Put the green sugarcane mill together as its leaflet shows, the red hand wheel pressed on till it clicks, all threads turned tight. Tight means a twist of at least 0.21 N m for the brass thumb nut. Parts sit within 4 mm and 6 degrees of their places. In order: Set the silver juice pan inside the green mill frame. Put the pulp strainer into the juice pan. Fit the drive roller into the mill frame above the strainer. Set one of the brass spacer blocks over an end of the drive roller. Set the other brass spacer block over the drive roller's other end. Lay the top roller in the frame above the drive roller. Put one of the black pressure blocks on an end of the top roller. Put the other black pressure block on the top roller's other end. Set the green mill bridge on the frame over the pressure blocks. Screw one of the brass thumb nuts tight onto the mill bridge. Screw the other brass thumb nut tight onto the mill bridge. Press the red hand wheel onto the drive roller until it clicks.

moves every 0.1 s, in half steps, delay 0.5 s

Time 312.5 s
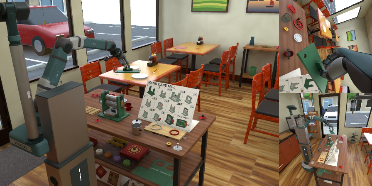C521 R472628705550586494511500599009t516533624i524557626m507558625e385568614

B556500500
B553500500
B549500500
B546500500
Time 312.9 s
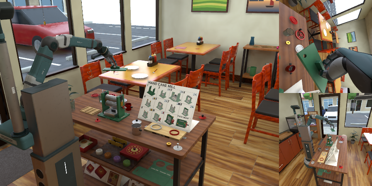C521 R447628720550586494511500599009t516533624i524557626m507558625e361568629

B541500500
B537500500
B533501500
B528501501
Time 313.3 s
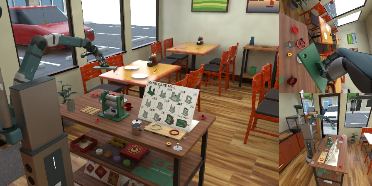C521 R427628732550586494511500599009t516533624i524557626m507558625e342568641

B523500499
B518500498
B514500499
B509500501
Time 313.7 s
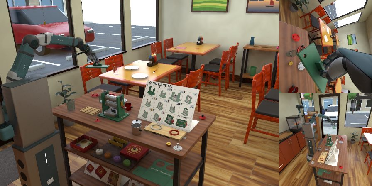C521 R412628741550586494511500599009t516533624i524557626m507558625e328568649

hold
B500500493
B499500478
R500498498t501518494i499491497m499494498 B500500460
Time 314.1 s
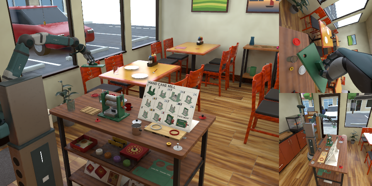C521 R405628746550586494512500599009t516533624i524557626m507558625e321568654

R500498498 B500500446
B500500437
R502498498 B500500433
B500500435
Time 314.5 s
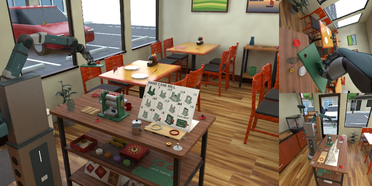C521 R406628745550586493513500599009t516534624i524557626m507558625e321568654

B500500442
B500500455
R498498500 B500500470
R498498502t501516494i497490496m499492496
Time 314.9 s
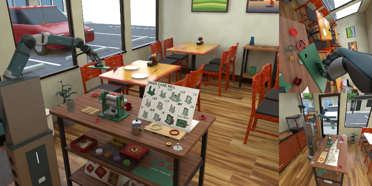C521 R426628727549586485529500596009t516534624i525557626m506559626e328568650

R496496503
R498496502
hold
hold
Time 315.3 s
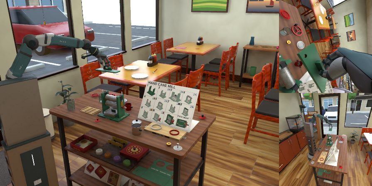C521 R442628707546586478544500590009t516534624i525557626m506559626e333568647

R500502500
R501518496500502500500
R503540490502504498500
R508570485504506499500
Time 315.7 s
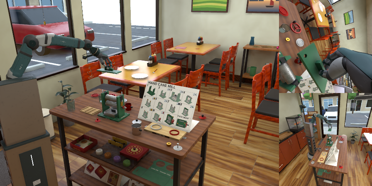C521 R443628706545586478545500590009t515534624i524557626m506558626e333568647

R511592481504508499500
R511604479506508499500
R509600479506508497500
R507582481504506499500
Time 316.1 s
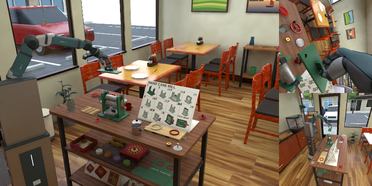C521 R443631705545586478545499589009t515534624i524557626m506558626e333569647

R506560487502504498500
R503534492
R501514496
hold
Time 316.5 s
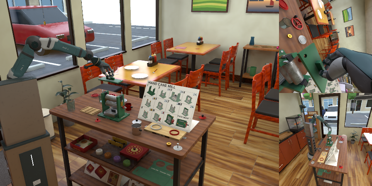C521 R445651701545587479550495586009t515534624i524557626m506558626e338572648

R498498498
hold
R500498500
hold
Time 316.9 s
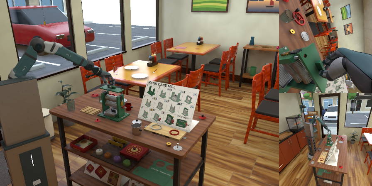C521 R446662699545587479552493585009t515534624i524557626m506558626e341574649

R500500500502502500500
R498502498
R498504498
R498506500
R500508500
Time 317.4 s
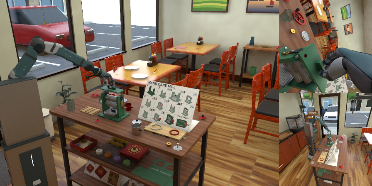C521 R446662699545587479552493585009t515534624i524557626m506558626e342574649

R500508500
R500508500
R498506500
hold
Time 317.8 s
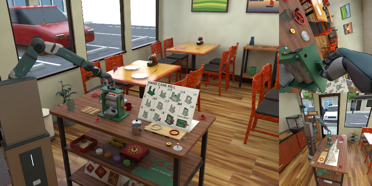C521 R446664699545587479553493585009t515534624i524557626m506558626e342574649

hold
hold
hold
R498506500498500502500
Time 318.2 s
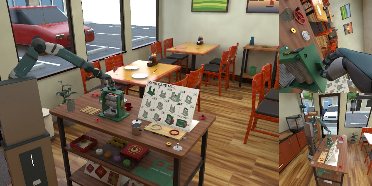C521 R446666699545587479553493585009t515534624i524557626m506558626e343575649

R498514500497498504500
R500518500
R498516500
R498510500500500500500
R498506500
hold
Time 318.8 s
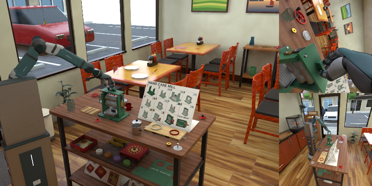C521 R446667699544587479553494585009t515534624i524558626m506558625e343576650

hold
Rt501508497i499494498m500496498
Rt500499500i500499500m500499500
Rt500498500i500502500m500502500
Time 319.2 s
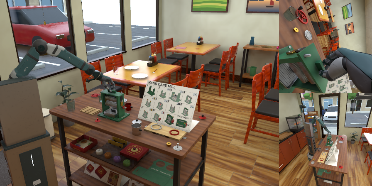C521 R446670699544587478552495585009t515534624i524557626m506558625e344577650

Rt500496500i500504500m500504500
R500502498t500490500i500512499m500511499
Ri500513499m500511500
R500500500t500495501i500512499m500507500
Ri500504499m501502500
Ri500499500
Ri500497501
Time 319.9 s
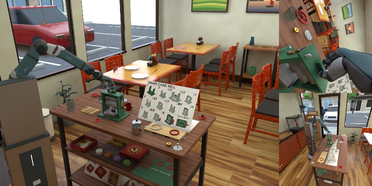C521 R446670699544587478552495585015t515531624i524561626m506561626e345577650

Ri500497501
hold
hold
R500486500
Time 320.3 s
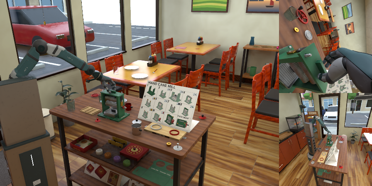C521 R446670699544587478552495585032t515524625i524573625m506570625e345577650

R500472500
R500464500
R500466500
R500478500
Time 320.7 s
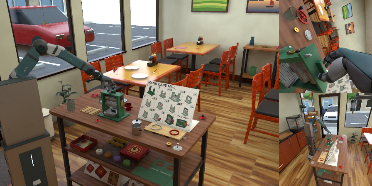C521 R446670699544587478552495585030t515524625i524569626m507570625e345577650

R500490500
hold
hold
hold
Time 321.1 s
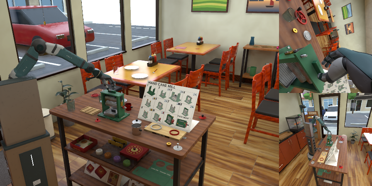C521 R446665699544587478552495585030t515524625i524569626m507570625e342575649

Rt500499500i500502500m500499500
Rt500492501i499511502m499492496
Rt500479501i496524501m498481479
Rt500469499i492530499m499475460
